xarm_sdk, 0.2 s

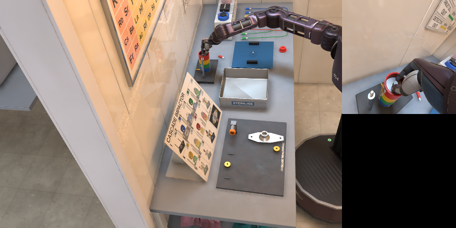R 538 -576 887, 33 3 -94, 8 -100 0, 5, tips 12 27 105, 13 52 106, 5 38 52, -8 36 47, -18 35 43. Base. Camera 1004 934 2142, -10 -68 -73, -94 30 -15
arm.set_servo_cartesian([537.9, -575.9, 887.1, 179.9, -19.5, 4.8])
arm.set_gripper_position(56)
arm.move_thumb(12.2, 27.0, 104.7)
arm.move_index(12.8, 51.5, 105.8)
arm.move_middle(5.4, 38.2, 52.4)
arm.move_ring(-8.3, 36.0, 47.2)
arm.move_little(-18.5, 35.0, 42.9)
base.move(0.0, 0.0, 0.0)

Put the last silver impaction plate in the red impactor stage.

arm.set_servo_cartesian([534.3, -575.6, 905.1, 179.9, -19.5, 4.8])
arm.set_gripper_position(92)
arm.move_thumb(12.2, 25.0, 104.8)
arm.move_index(12.1, 53.6, 105.9)
arm.move_middle(5.4, 38.2, 53.3)
arm.move_ring(-8.3, 35.6, 48.2)
arm.move_little(-18.2, 35.0, 42.8)
